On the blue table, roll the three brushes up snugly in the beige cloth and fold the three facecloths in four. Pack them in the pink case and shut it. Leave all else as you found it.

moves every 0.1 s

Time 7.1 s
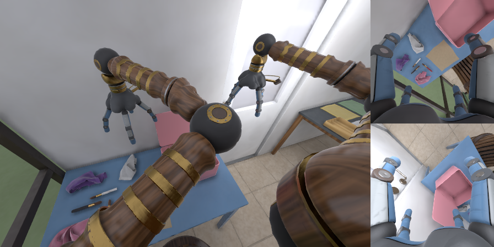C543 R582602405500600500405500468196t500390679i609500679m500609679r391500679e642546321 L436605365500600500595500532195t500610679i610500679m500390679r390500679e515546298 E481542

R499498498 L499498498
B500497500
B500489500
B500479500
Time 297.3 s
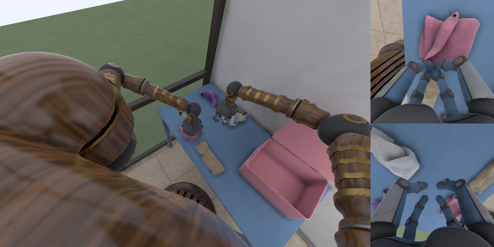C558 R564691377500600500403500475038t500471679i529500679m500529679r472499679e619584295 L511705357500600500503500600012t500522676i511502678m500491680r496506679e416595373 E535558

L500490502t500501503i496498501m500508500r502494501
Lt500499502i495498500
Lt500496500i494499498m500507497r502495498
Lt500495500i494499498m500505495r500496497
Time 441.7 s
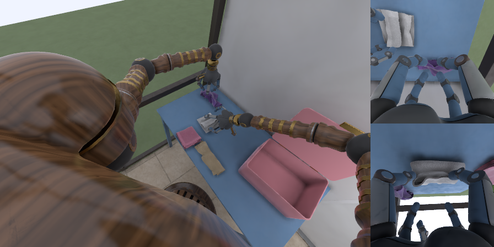C558 R552700384456574551414449499115t500433679i567500679m500567679r433500679e634587280 L542673432500600500402500518040t500530679i530500679m500470679r470500679e450594381 E535558

R496490503e492488512
R496491503e492490511
R496491503e492491511
R496491502
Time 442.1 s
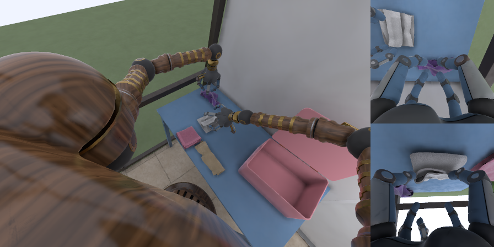C558 R550697386456574551414449499115t500433679i567500679m500567679r433500679e633583282 L542673432500600500402500518040t500530679i530500679m500470679r470500679e450594381 E535558

R497493500
hold
hold
hold
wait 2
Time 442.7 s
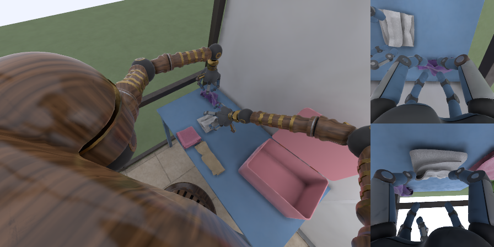C558 R550696387456574551414449499115t500433679i567500679m500567679r433500679e633581283 L542673432500600500402500518040t500530679i530500679m500470679r470500679e450594381 E535558

R498499497
hold
R499498496
hold
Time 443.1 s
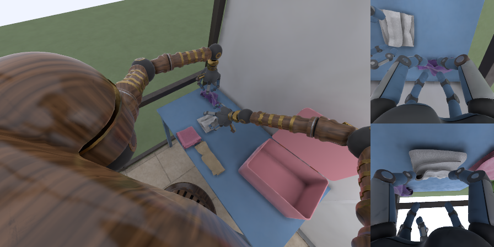C559 R550696386456574551414449499115t500433679i567500679m500567679r433500679e633582283 L542673432500600500402500518040t500530679i530500679m500470679r470500679e450594381 E535558

hold
R496498501
R493497503
R491496504 L500498499
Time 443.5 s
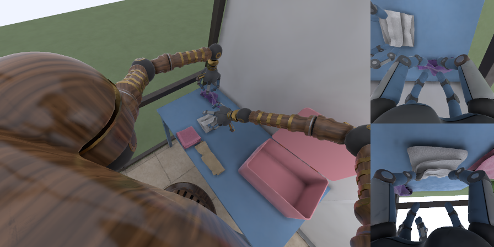C558 R548696388456574550414449499115t500433679i567500679m500567679r433500679e632582284 L542673432500600500402500518040t500530679i530500679m500470679r470500679e450594381 E535558

R492496504
R492496504
R492497505
R493498505
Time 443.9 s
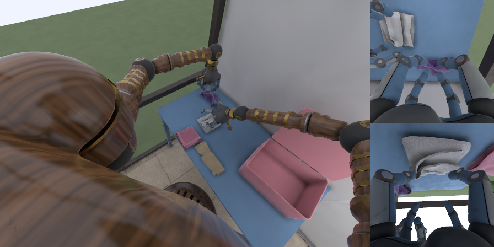C558 R545695391456574550414449499115t500433679i567500679m500567679r433500679e629582287 L542673432500600500402500518040t500530679i530500679m500470679r470500679e450594381 E535558

R492498504
R492499504
R493500505
R493500505
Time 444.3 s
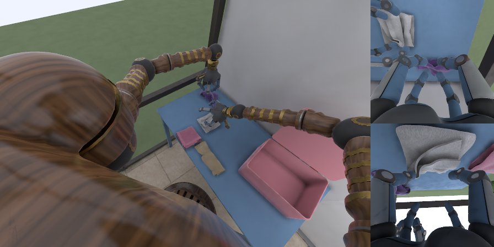C559 R542696394456574550414449499115t500433679i567500679m500567679r433500679e625582290 L542673432500600500402500518040t500530679i530500679m500470679r470500679e450594381 E535558

R493500504e490506506
R496500501
hold
hold
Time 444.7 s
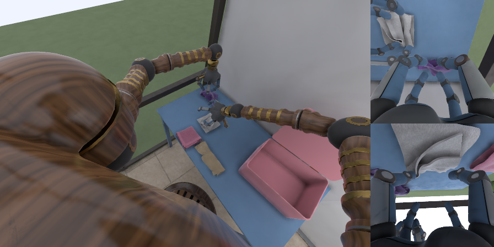C559 R541696396456574550414449499115t500433679i567500679m500567679r433500679e623583291 L542673432500600500402500518040t500530679i530500679m500470679r470500679e450594381 E535558

hold
hold
hold
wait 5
R501499496499500502500e497501502
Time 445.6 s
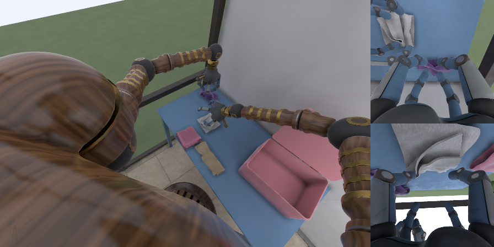C559 R541696396456574551414449499115t500433679i567500679m500567679r433500679e623583291 L542673432500600500402500518040t500530679i530500679m500470679r470500679e450594381 E535558

R503501496497500505500e498508500
R504501497496500506500
R504501496496500506500
R506502495495500508500
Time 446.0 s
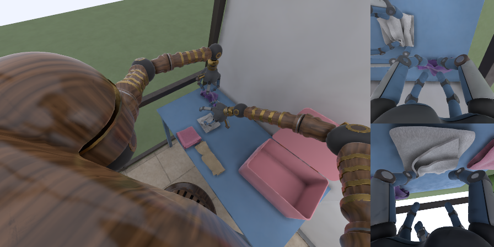C559 R543698395449573546419442503115t500433679i567500679m500567679r433500679e625588288 L542673432500600500402500518040t500530679i530500679m500470679r470500679e451594381 E535558

R505502493495500509500
R503503491495500508500
R498502491497500505500
R494502491498500503500
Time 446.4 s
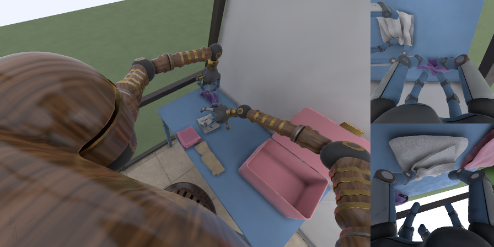C558 R542699392442570541425434507115t500433679i567500679m500567679r433500679e627602280 L542673432500600500402500518040t500530679i530500679m500470679r470500679e450594381 E535558

R491500490t500499500
R490499491e497502502
R489498494e495500504
R488498495e493502505
